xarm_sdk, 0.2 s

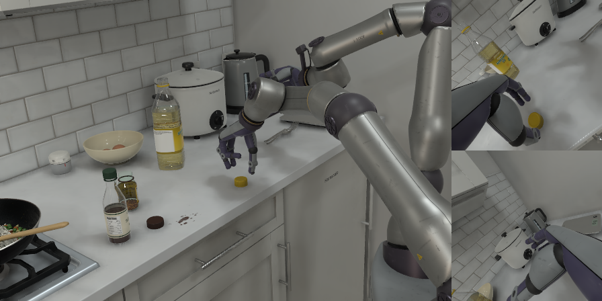R 397 -544 1145, 94 -12 -31, -13 -99 0, 106, tips 17 -12 136, 28 115 137, 5 116 138, -18 116 134. L 449 -364 964, -1 0 -100, -79 61 1, 60, tips 16 -13 137, 26 -89 138, 5 -90 138, -11 -31 88. Camera 286 935 1505, 14 -92 -35, -99 -13 -7
right.set_servo_cartesian([397.2, -543.6, 1144.8, -179.7, -72.1, -7.7])
right.set_gripper_position(850)
right.move_thumb(16.7, -12.4, 135.7)
right.move_index(28.4, 115.0, 137.2)
right.move_middle(5.5, 115.8, 138.1)
right.move_ring(-17.6, 116.1, 134.2)
left.set_servo_cartesian([448.9, -364.1, 964.0, 179.6, -0.5, -127.4])
left.set_gripper_position(481)
left.move_thumb(16.2, -13.3, 136.6)
left.move_index(26.0, -89.5, 137.9)
left.move_middle(5.5, -89.6, 138.2)
left.move_ring(-10.9, -30.6, 88.0)

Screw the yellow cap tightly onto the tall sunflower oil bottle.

right.set_servo_cartesian([397.4, -543.3, 1144.6, -179.7, -72.0, -7.7])
right.move_thumb(16.8, -12.4, 135.7)
right.move_index(28.9, 115.0, 137.5)
right.move_middle(5.5, 116.0, 138.1)
right.move_ring(-17.4, 115.3, 134.2)
left.set_servo_cartesian([451.6, -361.1, 949.0, 179.5, -0.5, -127.4])
left.set_gripper_position(395)
left.move_thumb(16.2, -18.9, 136.6)
left.move_index(26.0, -84.7, 137.9)
left.move_middle(5.5, -83.9, 138.1)
left.move_ring(-10.8, -30.9, 87.4)
